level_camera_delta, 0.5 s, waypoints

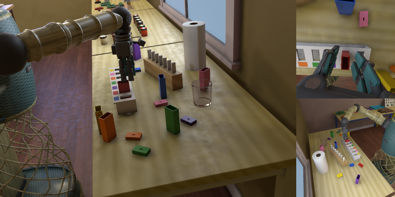R -133 470 1176, 0 100 0, -9 0 -100, 43. Camera 604, -5 45 89, 99 11 0

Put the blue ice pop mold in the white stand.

R551482511499565500500
